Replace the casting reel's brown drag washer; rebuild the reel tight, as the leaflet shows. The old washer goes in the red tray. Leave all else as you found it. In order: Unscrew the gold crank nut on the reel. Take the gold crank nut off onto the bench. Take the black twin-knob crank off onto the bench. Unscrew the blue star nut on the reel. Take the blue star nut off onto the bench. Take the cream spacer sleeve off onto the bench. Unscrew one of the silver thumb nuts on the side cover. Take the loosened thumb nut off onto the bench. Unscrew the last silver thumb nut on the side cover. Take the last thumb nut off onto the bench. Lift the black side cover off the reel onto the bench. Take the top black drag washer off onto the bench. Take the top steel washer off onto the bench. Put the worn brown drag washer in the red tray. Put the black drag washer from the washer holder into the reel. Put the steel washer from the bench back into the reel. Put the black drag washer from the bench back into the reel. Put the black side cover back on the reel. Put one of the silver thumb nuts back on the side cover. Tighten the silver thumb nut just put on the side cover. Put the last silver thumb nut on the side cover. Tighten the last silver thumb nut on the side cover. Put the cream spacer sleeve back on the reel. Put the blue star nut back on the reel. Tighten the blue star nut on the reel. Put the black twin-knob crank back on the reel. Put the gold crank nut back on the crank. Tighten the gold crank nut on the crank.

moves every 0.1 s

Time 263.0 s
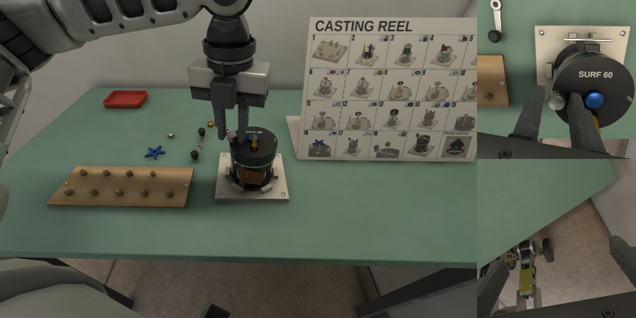C544 R617531278500600500593500463110e624504212 L497556320500600500599500486026e426512319 E522545

L500500500500442500500
L500500500500442500500
L499500500500441500500
L500500500500441500500e499493498
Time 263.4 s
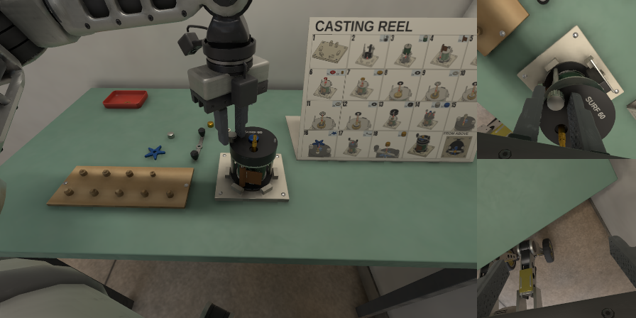C544 R617531278500600500593500463110e624504212 L497556320500600500573500568026e426510319 E522545

L500500499500442500500
L500500499500442500500e500490497
L500500499500442500500
L500499500500442500500
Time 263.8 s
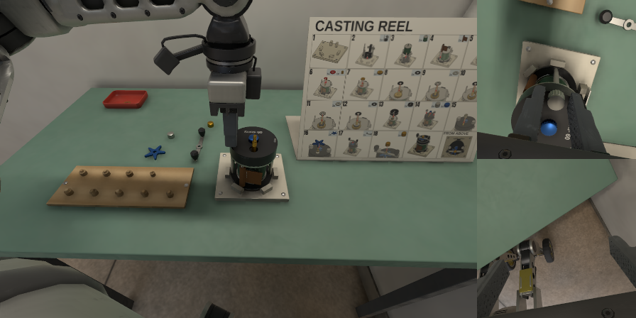C544 R617531278500600500593500463110e624504212 L497556320500600500494500600026e425506318 E522545

L500500500499442500500
L500500500500442500500e500491497
L500500500500442500500
L501499500500442500500
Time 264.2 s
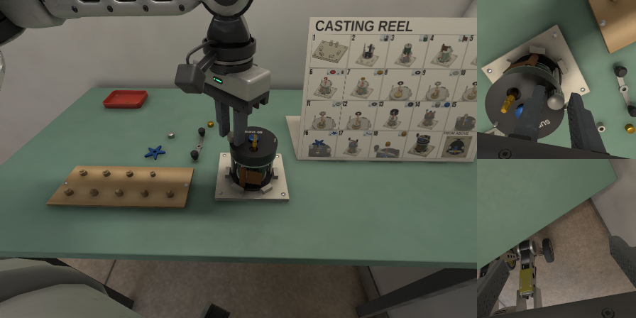C544 R617531278500600500593500463110e624504212 L497556320500600500427500568026e425503317 E522545

L500500500500442500500e500491497
L500500500500442500500
L500500500500442500500
L501500500500442500500e501490496
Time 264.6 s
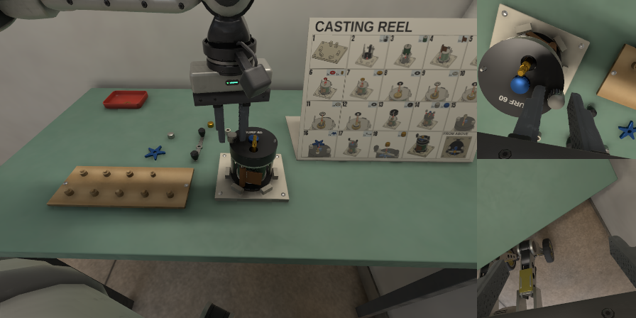C544 R617531278500600500593500463110e624504212 L497556320500600500403500476026e426500316 E522545

L501500500500442500500
L500500500500441500500
L500500500500441500500e500489495
L500500500500455500500
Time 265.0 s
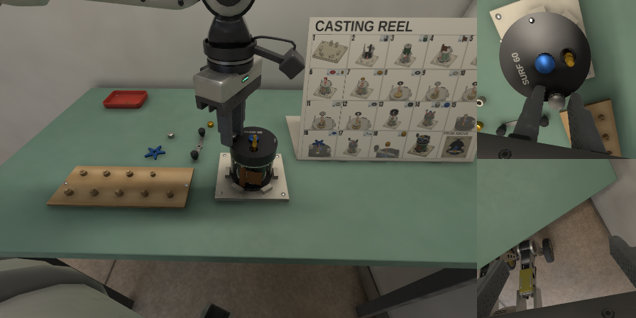C544 R617531278500600500593500463110e624504211 L498556320500600500457500410026e426495313 E522545

L500500500500479500500
hold
hold
hold
L500500500500500500474
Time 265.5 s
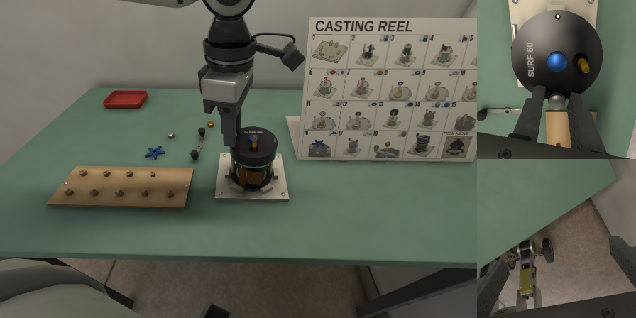C544 R617531278500600500593500463110e624504212 L498556320500600500475500403026e426494313 E522545

hold
hold
hold
L500500500500513500500
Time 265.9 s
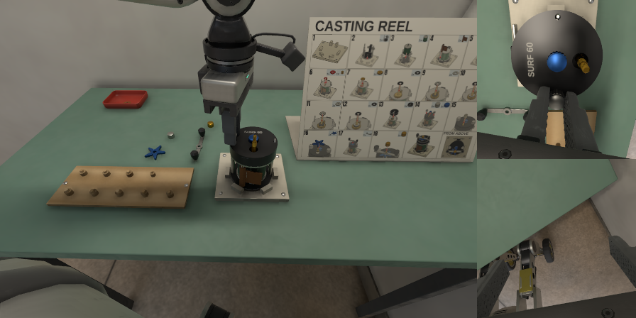C544 R617531278500600500593500463110e624504212 L498556320500600500473500404017e426494313 E522545

L500500500500536500500
L500500500500553500500
L500500499500558500500e499507503
L500500499500558500500
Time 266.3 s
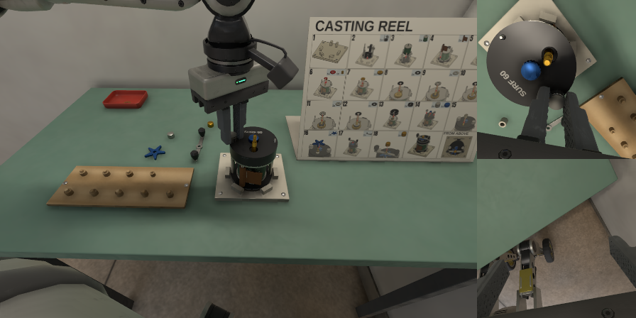C544 R617531278500600500593500463110e624504211 L498556320500600500413500450017e426498314 E522545

L500500499500558500500
L500500500500558499500
L499500500500558499500e498507502
L499500500500558500500
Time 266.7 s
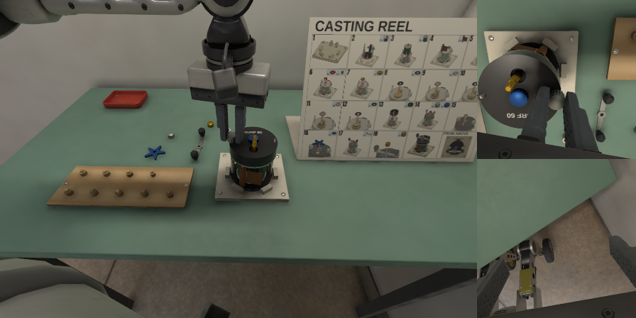C544 R616531278500600500593500463110e624504212 L497556320500600500406500535017e425502316 E522545

L500500500500558500500
L500500500500558500500
L499500500500558500500e500507502
L499500500500558500500
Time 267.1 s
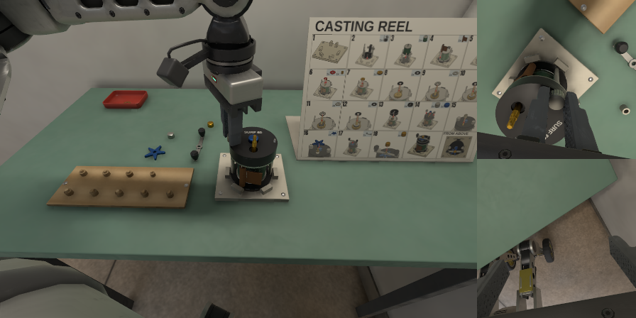C544 R617531278500600500593500463110e624504211 L497556320500600500467500594017e425505317 E522545

L499500500500558500500e501507502
L499500501500558500500
L500500501500558500500e501506502
L500500501500558500500
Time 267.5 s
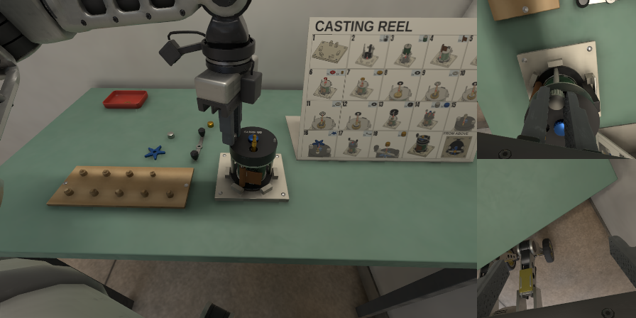C544 R617531278500600500593500463110e624504212 L497556320500600500552500586017e425509318 E522545

L500500501500558500500e502506502
L500500501500558500500
L500500500500559500500e501504501
L500500500500559500500
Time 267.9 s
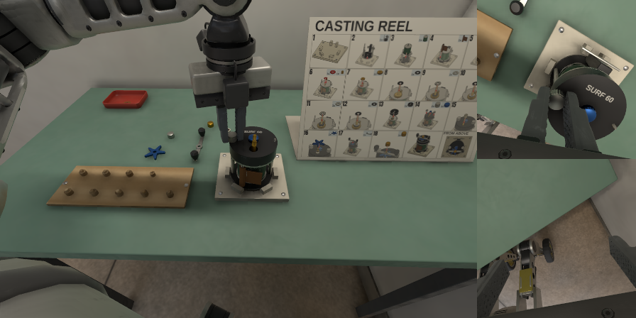C544 R617531278500600500593500463110e624504212 L497556320500600500599500514017e426511319 E522545

L500500500500558500500
L500500501500558500500e502506502
L500500500500558500500
L500500500500558500500
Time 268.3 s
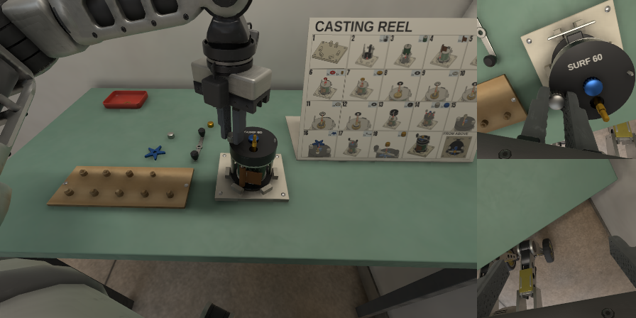C544 R616531278500600500593500463110e624504212 L497556320500600500574500433017e426514320 E522545

L500500500500558500500e502504501
L500500500500545500510
L500500500500522500500
hold
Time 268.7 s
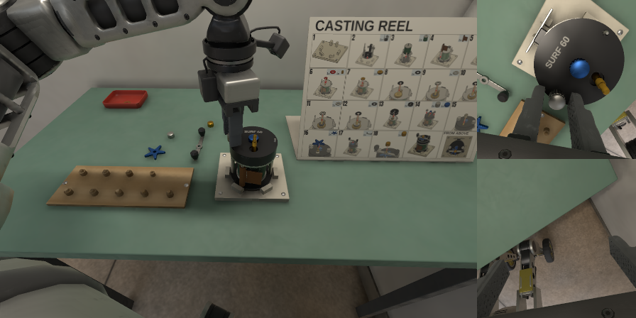C544 R617531278500600500593500463110e624504212 L498556320500600500531500405027e427515320 E522545

hold
L500500500500487500500
L500500500500464500500
L500500500500448500500e500494499
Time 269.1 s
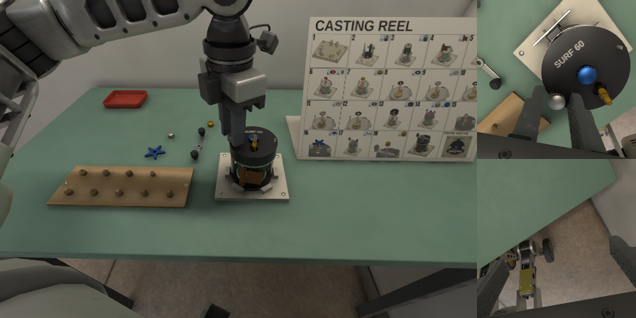C544 R616531278500600500593500463110e624504212 L498556320500600500562500422027e427515320 E522545

L500500500500444500500
L499500500500443500500e499493498
L499500500500443500500
L500500500500443500500
